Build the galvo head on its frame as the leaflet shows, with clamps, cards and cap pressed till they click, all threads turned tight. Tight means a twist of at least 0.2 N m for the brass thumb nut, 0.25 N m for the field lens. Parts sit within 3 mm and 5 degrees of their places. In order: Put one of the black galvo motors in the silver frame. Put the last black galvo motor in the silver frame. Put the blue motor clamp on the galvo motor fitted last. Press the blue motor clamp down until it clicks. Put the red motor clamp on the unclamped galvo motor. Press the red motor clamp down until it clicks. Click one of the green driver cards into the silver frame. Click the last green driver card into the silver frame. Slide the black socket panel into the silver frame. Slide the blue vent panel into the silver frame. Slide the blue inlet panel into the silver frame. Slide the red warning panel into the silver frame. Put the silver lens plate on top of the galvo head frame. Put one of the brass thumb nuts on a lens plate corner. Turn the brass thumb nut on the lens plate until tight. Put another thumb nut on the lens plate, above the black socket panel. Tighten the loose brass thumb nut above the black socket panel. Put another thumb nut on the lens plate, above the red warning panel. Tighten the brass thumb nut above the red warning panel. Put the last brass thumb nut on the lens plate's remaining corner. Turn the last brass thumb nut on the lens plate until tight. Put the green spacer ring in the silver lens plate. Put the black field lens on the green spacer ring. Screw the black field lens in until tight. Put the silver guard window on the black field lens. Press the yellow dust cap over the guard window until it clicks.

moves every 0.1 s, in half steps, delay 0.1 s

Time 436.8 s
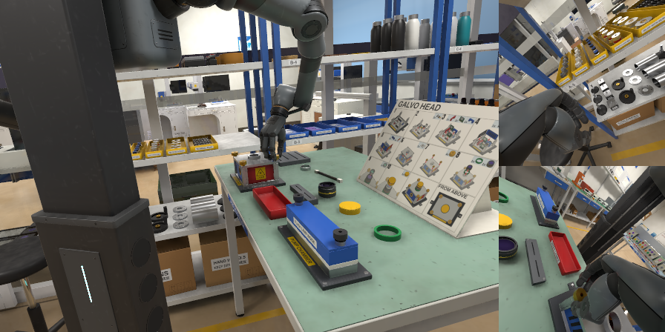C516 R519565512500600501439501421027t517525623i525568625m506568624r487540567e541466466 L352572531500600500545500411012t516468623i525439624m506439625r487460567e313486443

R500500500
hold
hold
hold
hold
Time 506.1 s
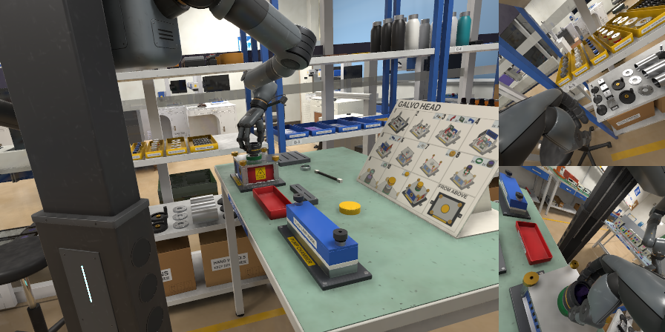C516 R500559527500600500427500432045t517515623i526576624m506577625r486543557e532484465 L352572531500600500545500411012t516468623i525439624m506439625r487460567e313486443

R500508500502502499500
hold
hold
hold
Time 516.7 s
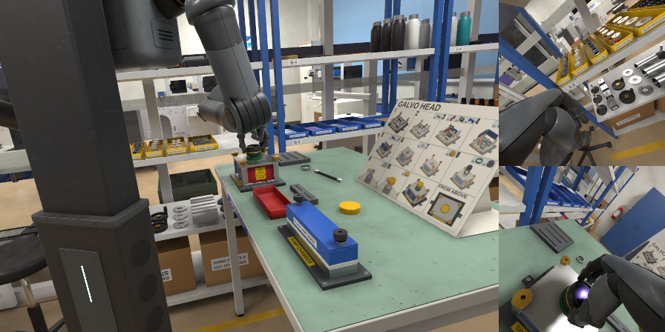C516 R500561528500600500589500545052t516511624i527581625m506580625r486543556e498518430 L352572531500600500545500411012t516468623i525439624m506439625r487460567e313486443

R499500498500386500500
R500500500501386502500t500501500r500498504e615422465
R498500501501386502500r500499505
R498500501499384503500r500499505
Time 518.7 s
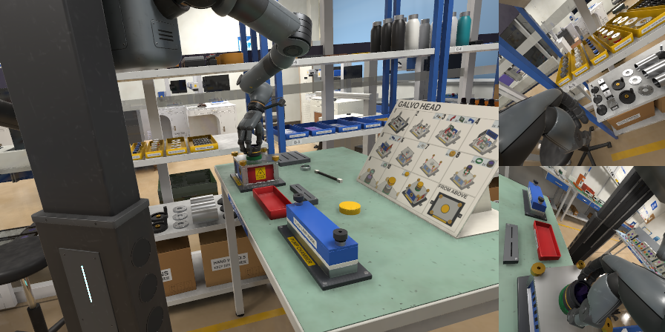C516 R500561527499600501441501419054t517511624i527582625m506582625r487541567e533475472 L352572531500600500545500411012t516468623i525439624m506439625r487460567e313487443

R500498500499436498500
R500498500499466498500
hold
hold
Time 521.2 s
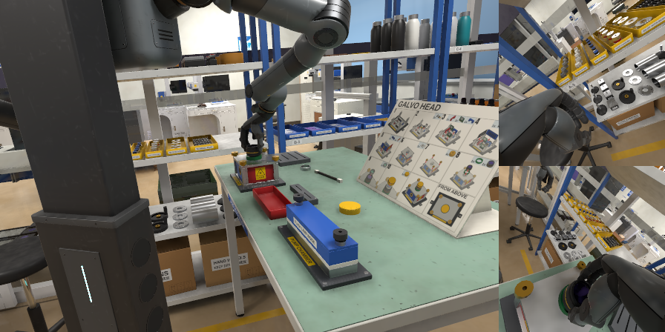C516 R500561527500600500433500574047t516514624i526577625m506577624r487542558e546474436 L352572531500600500545500411012t516468623i525439624m506439625r487460567e313486443

R496500501502584499500m500490498
R497500503502594499500t503520497m500491498
R499500503501608497500t504519497i499493499
R501500502501618497500t504517497i500494499m500493498
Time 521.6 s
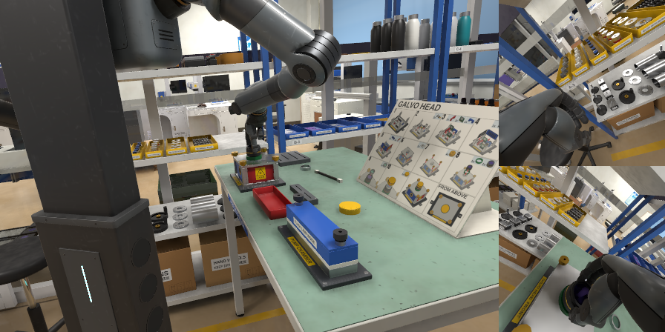C516 R500561527499600500499500600046t515514624i526576625m506577624r486543557e534493421 L353571531500600500545500411012t516468623i525439624m506439625r487460567e313486443

R501500502501622497500t503515498i500495499m500493499
R501500502499620496500t502514498m500494499e374578539
R501500502499618496500
R499500503499600498500t502515498
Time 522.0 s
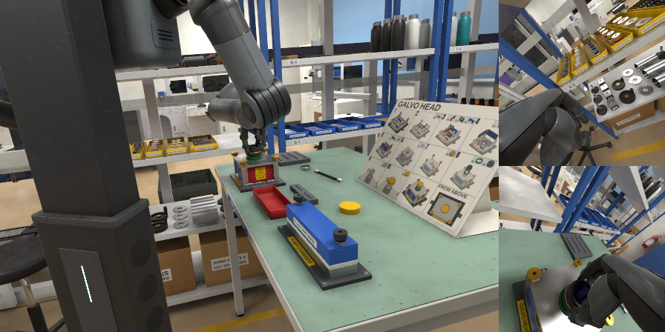C516 R500561527499600500576500565046t516514624i526577624m506577625r486543557e508513421 L352572531500600500545500411012t516468623i525439624m506439625r487460567e313487443

R498498501499574498500t502516498m500493499e433520554
R498498501499542498500t503517498i500494500
R499498503499518498500i499493499m500492498
hold
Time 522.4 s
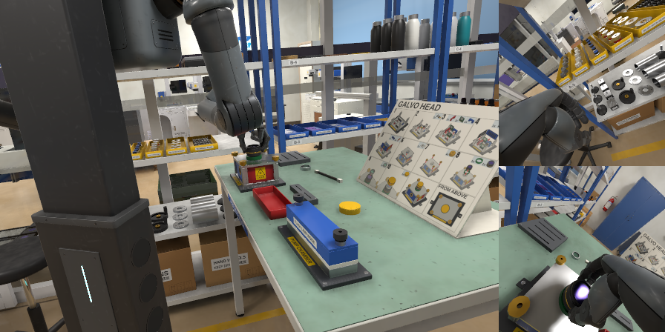C516 R500561527500600501597500523046t516514623i526577625m506577625r486543557e493519431 L352572531500600500545500411012t516468623i525439624m506439625r487460567e313486443

hold
Rt502514498i500494499m500493498
R499500503498496501500t501507500i500497500m500497500
R499498503500492500500t500499500i500501500m500500501
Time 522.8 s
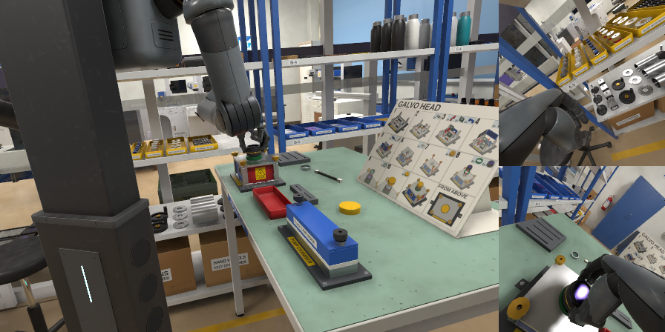C516 R500561527500600500597500523046t516514623i526577624m506577625r486543557e492519432 L352572531500600500545500411012t516468623i525439624m506439625r487460567e313487443

R499498503500478500500m500501500
R500500500500458500500t500499500i500502500m500502500
R500500500500428500500t500498500i500502500m500502499
R500500500500402500500t500497500i500503500m500503500e595462441
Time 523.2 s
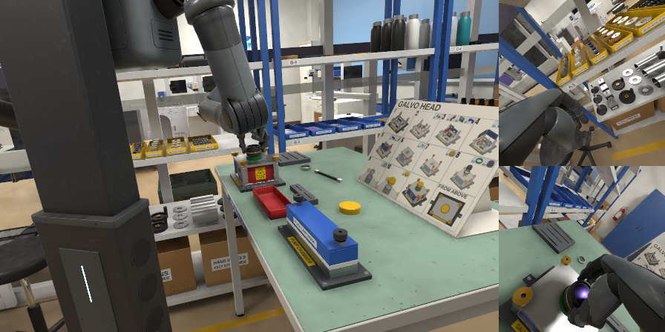C516 R500561528500600500589500545050t516512624i526579625m506579625r486543557e496518429 L352572531500600500545500411012t516468623i525439624m506439625r487460567e313487443

R501500497500388500500
R499500498501382502500t500499500i500502500m500502500r500499503
R497500499501382502500t500501500r500499504e623410485
R497500499501386502500r500498506
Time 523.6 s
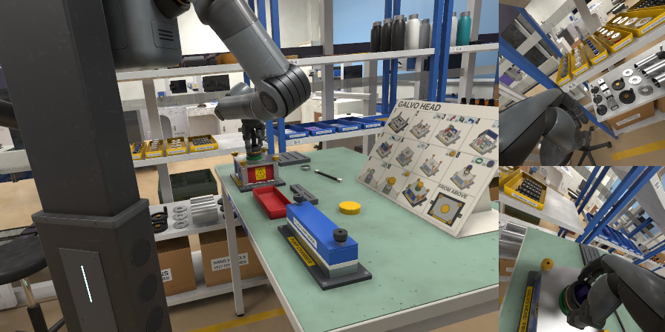C516 R500561527501600500528500596055t516510624i527581625m506582625r487542558e517508418 L352571531500600500545500411012t516468623i525439624m506439625r487460567e313486443

R498498501501394502500r500498506
R500498500501402502500r500499505
R504498499501410502500
R506498500500420500500t500501500r500500502
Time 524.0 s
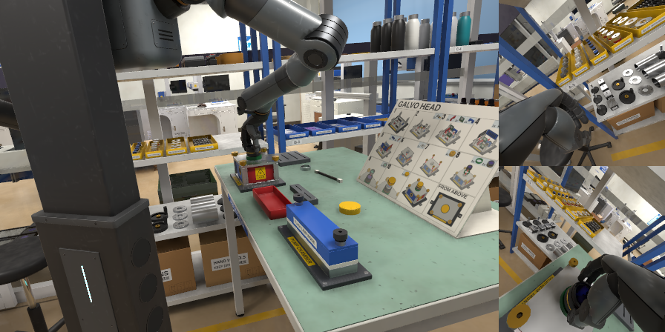C516 R499561527501600500461500592055t516510624i527581625m506582625r487540564e540485426 L352572531500600500545500411012t516468623i525439624m506439625r487460567e313486443

R506498500500426500500e525434574
R504500501498424501500
R500498500498416501500
R496496499499410503500
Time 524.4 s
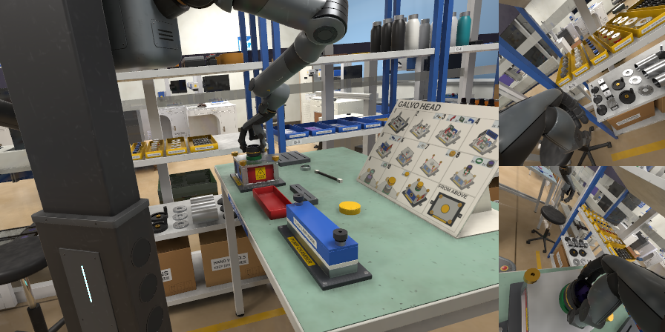C516 R501561527502600501418501557054t516511624i527582625m506582625r487540566e546471441 L352572531500600500545500411012t516468623i525439624m506439625r487460567e313486443

R497496499499400503500
R498498501498390501500
R499498503498384501500
R500498500498382501500
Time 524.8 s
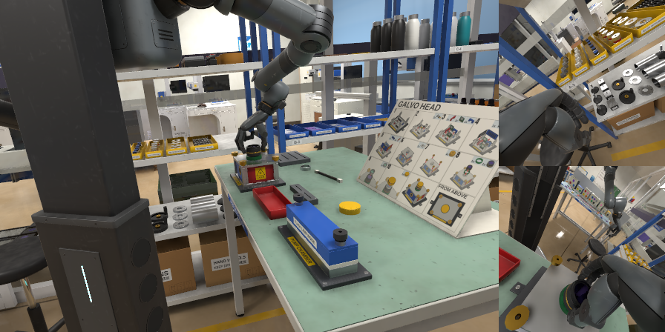C516 R500561527500600502402501479054t517511624i527582625m506582625r487540566e542475455 L352572531500600500545500411012t516468623i525439624m506439625r487460567e313486443

R500498500497382499500e453502584
R500498500499386498500
R500498500499408498500
R500498500497436499500
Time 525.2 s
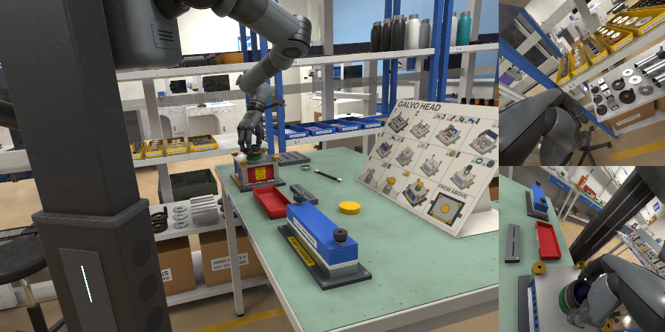C516 R500561527500600501443501418054t517511624i527582625m506582625r487540566e532476472 L352572531500600500545500411012t516468623i525439624m506439625r487460567e313487443

R502498499497466499500
R502500499500488500500
hold
hold
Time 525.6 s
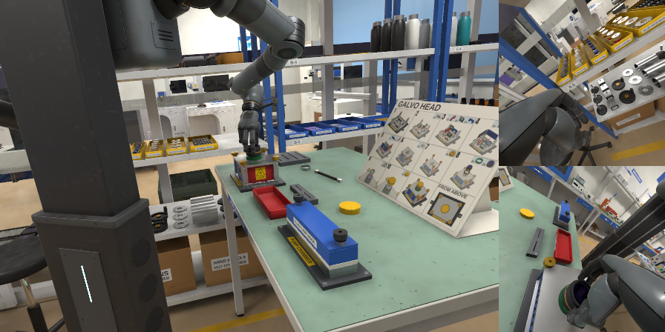C516 R500560527500600501470500405054t517511624i527582625m506582625r487540566e529476476 L352572531500600500545500411012t516468623i525439624m506439625r487460567e313487443

R500500500499500498500
hold
Rt500504500i500495500m500495500
R500500500500504500500t500505500
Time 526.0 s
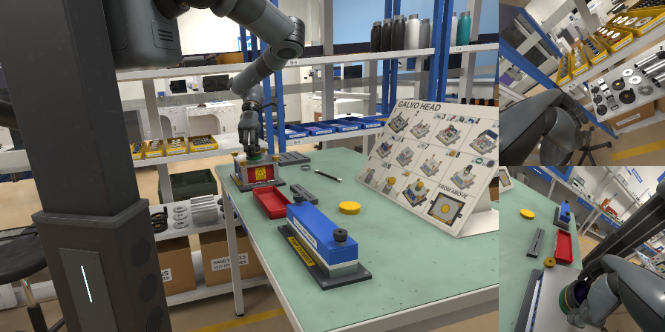C516 R500561527500600500470501405054t517511624i527582625m506582625r487540566e529476476 L352572531500600500545500411012t516468623i525439624m506439625r487460567e313487443

R499500498500506500500m500495500
R499500498500508500500t501505500m500498499
R500500500500514500500t502524496i499489499m500490497r500500498
R500500500500530500500t504541488i499481496m500482494r500500497
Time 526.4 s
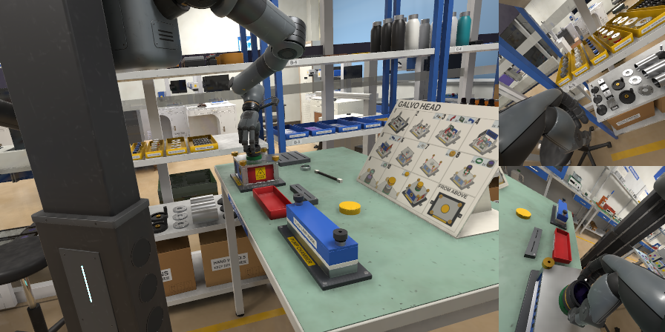C516 R500561527500600500465501406048t516513624i526578625m506578625r487540566e529476476 L352572531500600500545500411012t516468623i525439624m506439625r487460567e313487443

R499500498500552500500t505543486i498479495m500480494e520496475
R497500499501584502500t505539488r500500497
R497500499501608502500t504532492i499483497m500484496r500500497
R497500499500618500500t503524495i499487498m500488497e548494418
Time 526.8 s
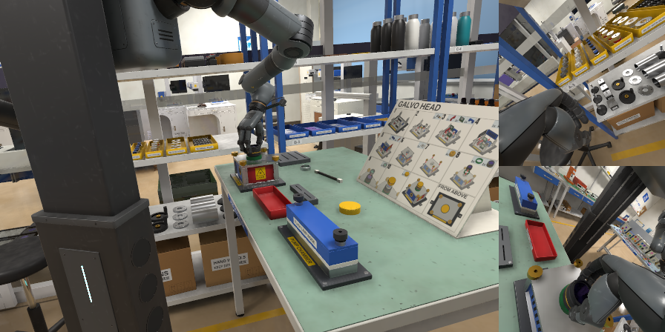C516 R500561527500600501426501433044t516516624i526577625m506577624r487540563e533476471 L352572531500600500545500411012t516468623i525439624m506439625r487460567e313486443

R497500499500618500500t503517497i499491499m500492498r500500497
R497500499500618500500t503513498i499493499m500494499
R498500501502612499500t503510499i500495499m500496499r500501497e536474413
R500500500502600499500t502508500i500496500m500497500
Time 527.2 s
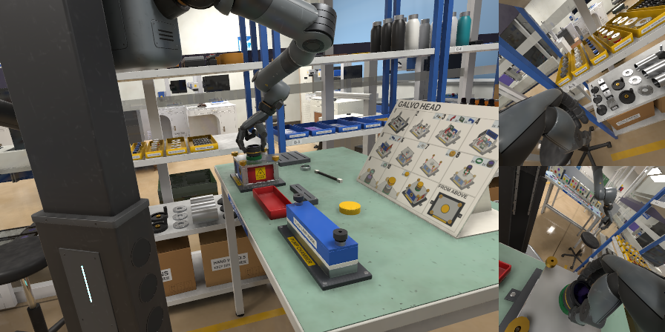C516 R500561527501600500401501514046t516514624i526577625m506577624r487540559e543475452 L352572531500600500545500411012t516468623i525439624m506439625r487460567e313487443

R500502500503588501500
R498502501503580501500t501512498i499494499m500495499r500501499e503512436
R498500501502576499500t501517498i499491499m500493499
R496500501502576499500t502518497m500492498r500501499e475564426
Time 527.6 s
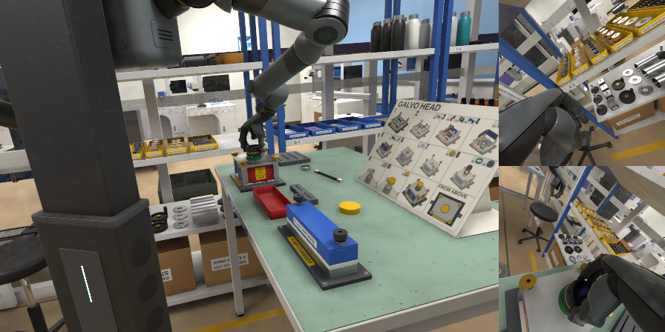C516 R500561527500600500429500571046t517514624i526577625m506577625r487542557e546472439 L352572531500600500545500411012t516468623i525439624m506439625r487460567e313486443

R494500502502580499500t502519497i499491499
R496500501502594499500t503518498
R498500501501604497500t503516498i499493499m500494499
R499500503501614497500t504515498i500494499
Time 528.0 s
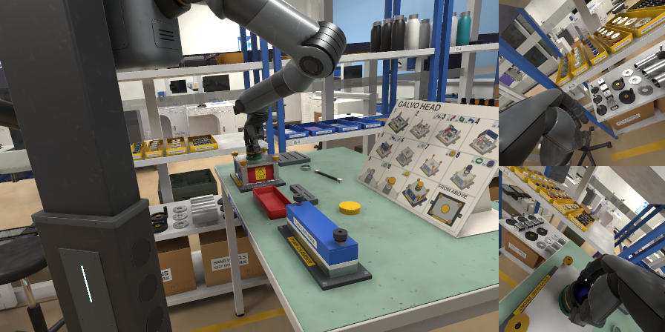C516 R500561527500600500476500597046t515514624i526576625m506577624r486542557e538489423 L353571531500600500545500411012t516468623i525439624m506439625r487460567e313486443

R501500502501620497500t503513498m500495499e373608489
R501500502499622498500i500495499
R501500502499620498500t502512498
R501500502499618496500t502515498i499494499e385552567
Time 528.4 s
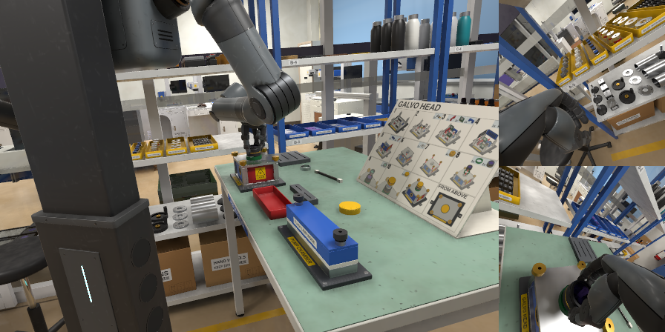C516 R500561527499600500566500575046t516514624i526577625m506577625r486542557e512511420 L352572531500600500545500411012t516468623i525439624m506439625r487460567e313487443

R498498501499612496500t503517498i499493499m500494499
R498498501497586499500t503520497i499492499m500493498e433516569
R498498501497558499500
R499498503499528498500i499491499
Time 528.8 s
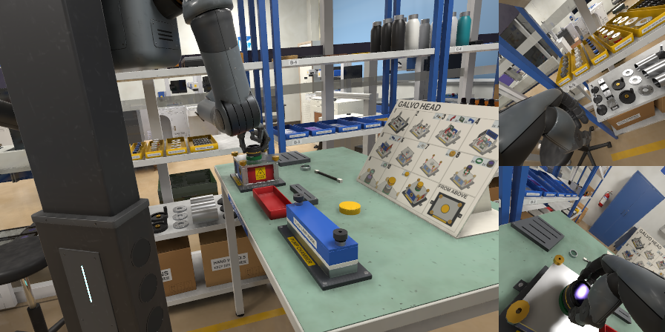C516 R500561527500600501598500518046t516514623i526577624m506577625r486542557e492519433 L352572531500600500545500411012t516468623i525439624m506439625r487460567e313486443

R499498503499510498500t503518498
hold
hold
R499498503498496501500t502512498i500494499m500495499
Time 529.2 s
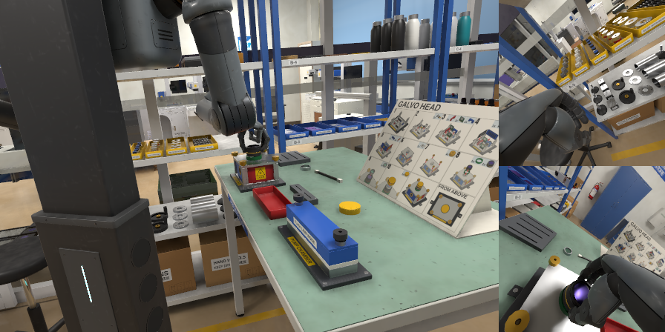C516 R500561527500600501600500505046t516515624i526577625m506577624r486542557e489519436 L352572531500600500545500411012t516468623i525439624m506439625r487460567e313486443

R499498503500492500500t501503500i500498500m500498500
R499498503500478500500t500499500i500501500m500501500
R499498503500458500500t500499500i500502500e541494471
R500500500500428500500t500499500i500502500m500502500
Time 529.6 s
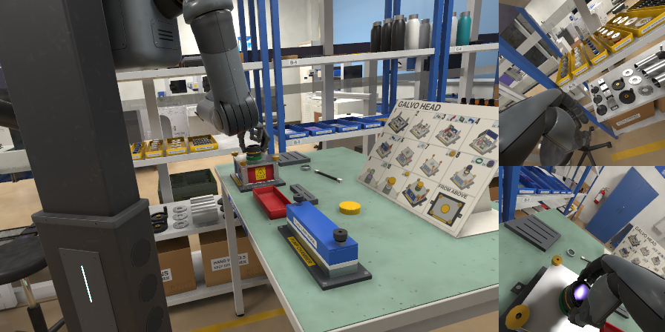C516 R500561528500600500599500517049t516513624i526578625m506579625r486542557e491519435 L352572531500600500545500411012t516468623i525439624m506439625r487460567e313486443

R499502498500404500500t500498500i500503500m500502500
R499500498500390500500t499498500i500503500m500503500e605454434
R499500498500386500500
R499500498501386502500t500499500r500499503
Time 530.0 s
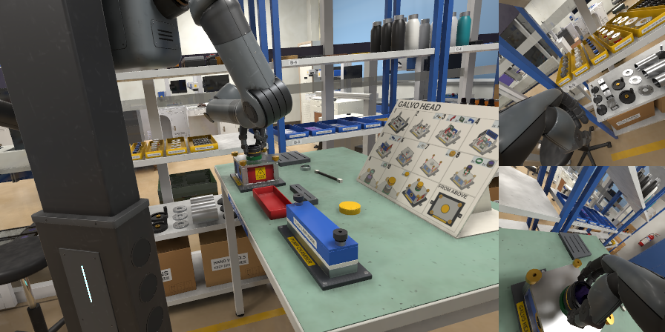C516 R500561528501600500571499570053t516511624i527581625m506581625r486542557e508513423 L352572531500600500545500411012t516468623i525439624m506439625r487460567e313486443

R498500501501386502500t501500500r500499505e614410490
R498498501501386502500t501501500r500499505
R498498501501390502500r500499505
R502498499501402502500r500499505
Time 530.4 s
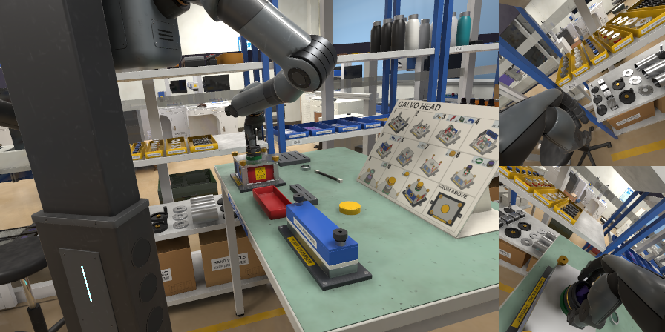C516 R499561527501600500485500599054t517511624i527582625m506582625r487541562e532495420 L352572531500600500545500411012t516468623i525439624m506439625r487460567e313486443

R506498500501418502500
R504500501498426501500
R504500501498428501500r500500501
R504498501500428500500
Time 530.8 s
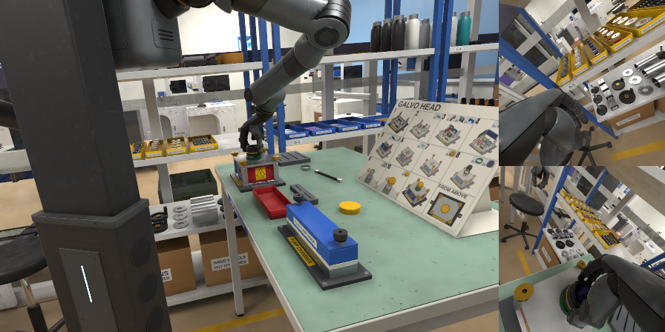C516 R500561527501600501432500573054t517511624i527582625m506582625r487540566e546473435 L352572531500600500545500411012t516468623i525439624m506439625r487460567e313486443

R501496502500426500500
R497498499498412501500
R497498499499396503500
R496498501499386503500
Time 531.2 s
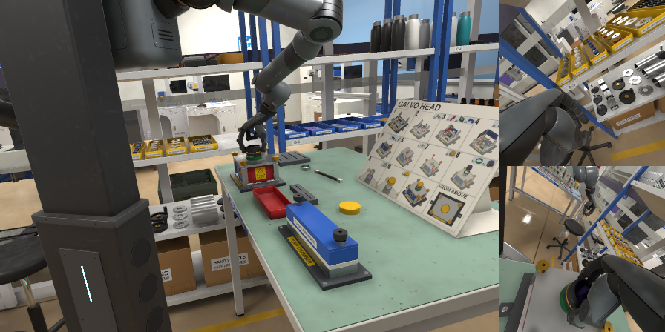C516 R500561527502600501405501531054t517511624i527582625m506582625r487540566e546469448 L352572531500600500545500411012t516468623i525439624m506439625r487460567e313486443

R496498501498384501500
R499498503497384499500
R500498500497384499500
R500498500497384499500e452498576
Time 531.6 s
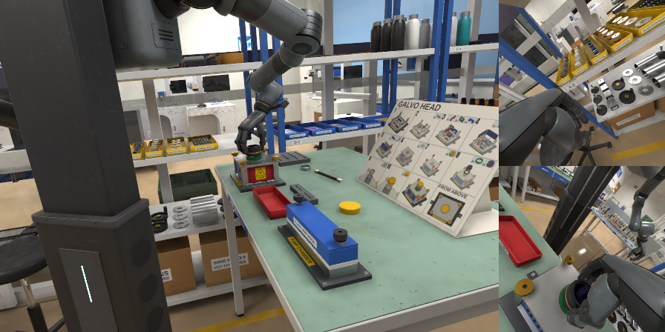C516 R500561527500600502413501451054t517511624i527582625m506582625r487540566e537475465 L352572531500600500545500411012t516468623i525439624m506439625r487460567e313486443

R502498499499390498500
R500498500499410498500
R500498500497438499500
R500498500499466498500
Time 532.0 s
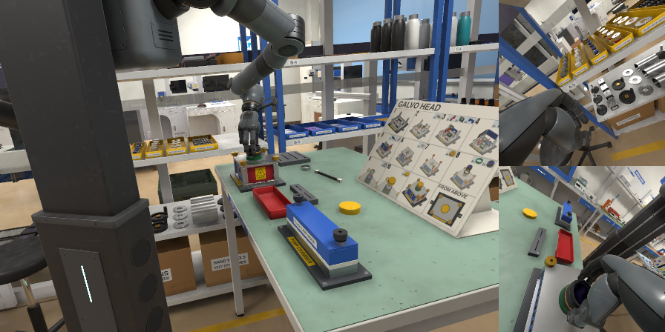C516 R500561527499600501472501404054t517511624i527582625m506582625r487540566e529475477 L352572531500600500545500411012t516468623i525439624m506439625r487460567e313487443

hold
hold
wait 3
R500500500500502500500t500505500i500496500m500495500
R500500500500506500500i500495500
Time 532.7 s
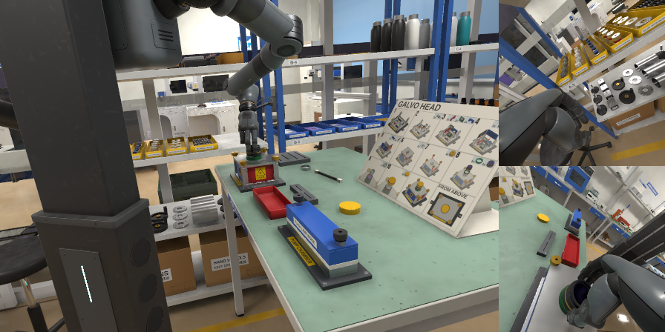C516 R500561527500600501487501401054t517511624i527582625m506582625r487540566e528474479 L352572531500600500545500411012t516468623i525439624m506439625r487460567e313487443

R500502500500506500500t500505500
R499502498498510501500t501509499i500497500m500497499
R499500498498524501500t503529494i499487498m500488497r500500498
R499500498500542500500t505546485i498479495m500480493r500500497
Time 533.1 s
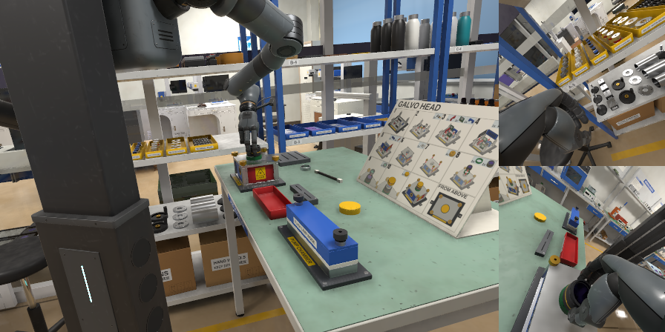C516 R500561527500600501482501402048t516513624i526578625m506578625r487540566e528475478 L352572531500600500545500411012t516468623i525439624m506439625r487460567e313487443

R499500498500572500500t505543486e524498470
R499500498500598500500t504539488m500482494r500500497
R499500496500612500500t504532492i499484497m500486496r500500497
R497500497501616502500t503524495i499488498m500489498e549494422
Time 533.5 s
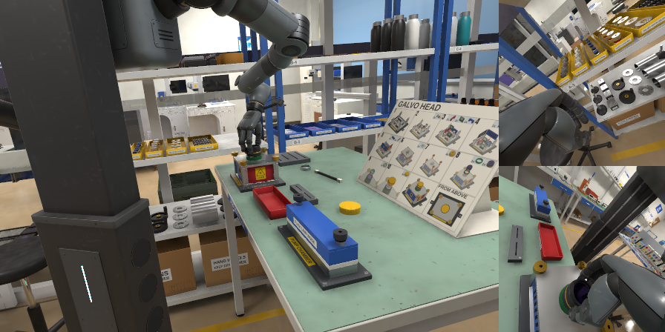C516 R500561527501600500437501422044t516516623i526577624m506576624r487540563e533475472 L352572531500600500545500411012t516468623i525439624m506439625r487460567e313486443

R497500499501616502500t503517497i499492499m500493499r500500497
R497500499500616500500t503513498i500494499m500495499
R497500499500612500500t503510499i500495499m500496499r500501497e537478415
R499502498502608499500t503507500i500497500m500498500
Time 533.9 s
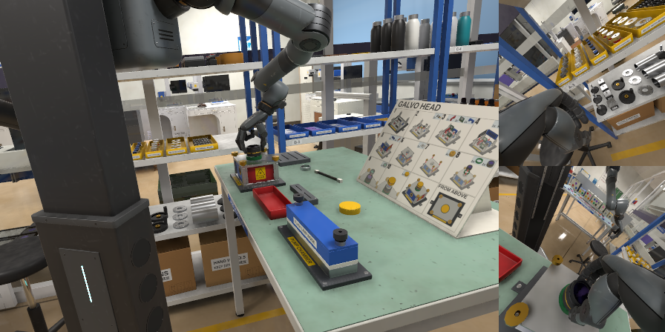C516 R500561527501600500401501486045t516515623i526577625m506576624r487540560e542473455 L352572531500600500545500411012t516468623i525439624m506439625r487460567e313486443

R499502498502596499500t502508500r500501499
R497500499503582501500t502512499i500495500m500496500r500501500e511496442
R498500501503574501500t504518497i499491499m500492498e498530432
R496498501503574501500t503522496i499490498m500490497e477570419
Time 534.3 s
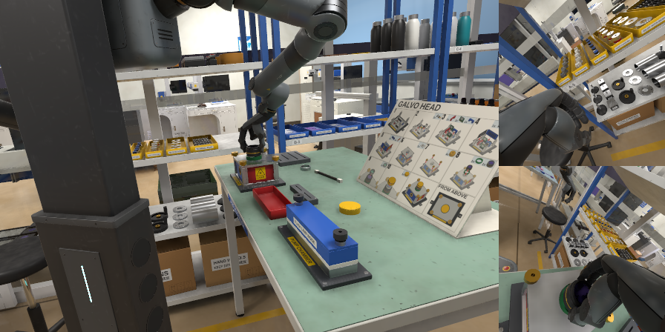C516 R500561527501600500422501562047t516514624i526577625m506578625r487542558e547469441 L352572531500600500545500411012t516468623i525439624m506439625r487460567e313486443

R496498501503578501500t503521497i499491499r500501499
R497498503502582499500t503519497i499492499m500492498
R497498503502592499500t503518497i499493499
R499498503502606499500t504516498
